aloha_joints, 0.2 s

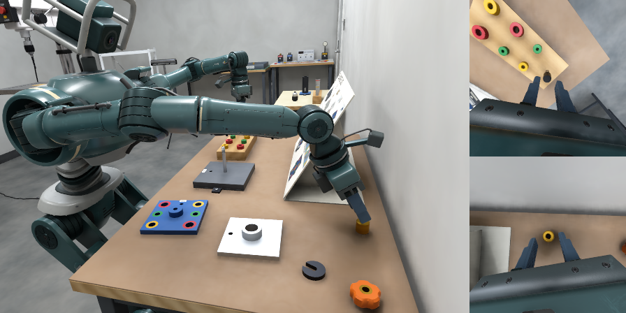R joints 100 11 -126 33 -57 53 2, 739 -175 55, 45 12 -89, 26 -96 0, 43. L joints 130 80 -118 117 -79 98 -115, 362 375 107, 0 0 -100, -50 87 0, 30. Torso joints 277. Base. Camera 658 -741 395, -27 89 -37, 96 26 -7
[2.277, 1.403, -2.056, 2.037, -1.376, 1.707, -2.001, 0.28, 1.750, 0.188, -2.194, 0.584, -0.991, 0.931, 0.030, 0.39, 0.277, 0.000, 0.000, 0.000]

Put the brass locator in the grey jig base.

[2.277, 1.404, -2.056, 2.037, -1.376, 1.707, -2.001, 0.28, 1.741, 0.180, -2.196, 0.573, -0.995, 0.923, 0.033, 0.39, 0.277, 0.000, 0.000, 0.000]
